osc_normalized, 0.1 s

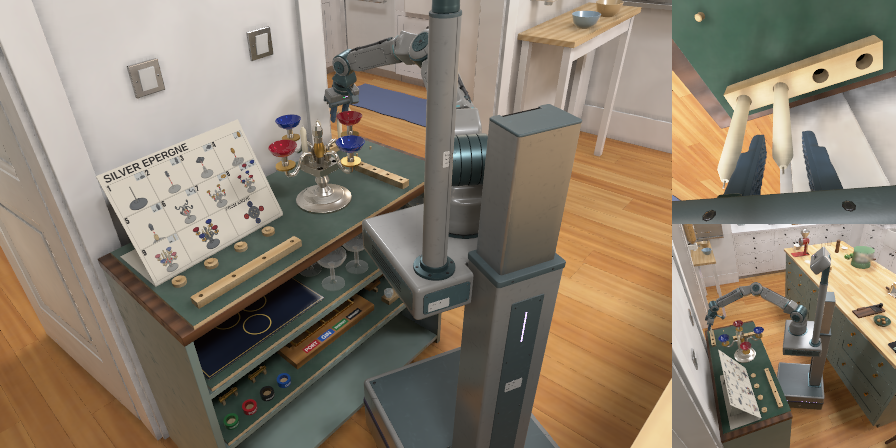R 795 48 126, 35 6 -93, -16 99 0, 32. Base. Camera -857 610 839, 79 -25 -55, -34 -94 -7

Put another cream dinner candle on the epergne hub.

[0.006, -0.001, -0.021, 0.000, 0.000, 0.000, 0.42, 0.000, 0.000, 0.000]
